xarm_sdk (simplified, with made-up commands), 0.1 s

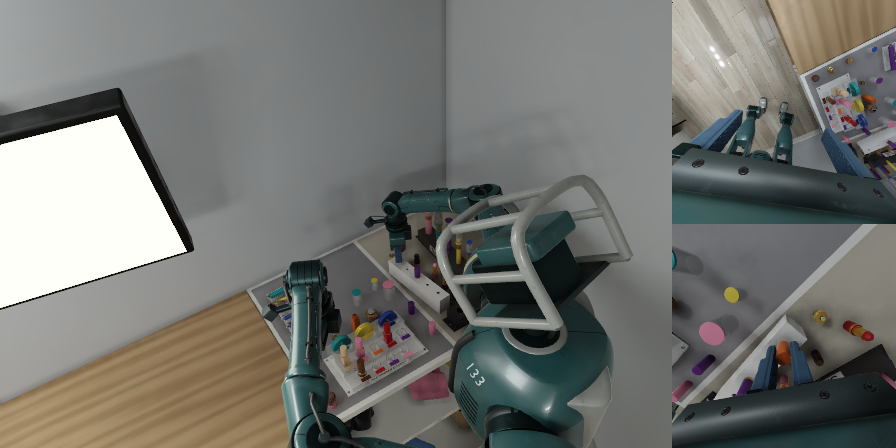R 338 -655 84, 0 0 -100, 16 -99 0, 18. L 415 -38 385, 0 0 -100, 0 -100 0, 110. Base. Camera 156 614 1253, 22 -75 -62, -98 -18 -13
right.set_servo_cartesian([337.6, -655.4, 84.1, -179.8, -0.1, 9.3])
right.set_gripper_position(139)
left.set_servo_cartesian([415.0, -38.4, 385.2, -180.0, 0.0, 0.0])
left.set_gripper_position(850)
base.move(0.0, 0.0, 0.0)

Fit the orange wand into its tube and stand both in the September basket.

right.set_servo_cartesian([338.3, -655.2, 123.7, -179.9, -0.1, 9.6])
right.set_gripper_position(112)
left.set_servo_cartesian([414.9, -38.2, 385.3, -180.0, 0.0, 0.0])
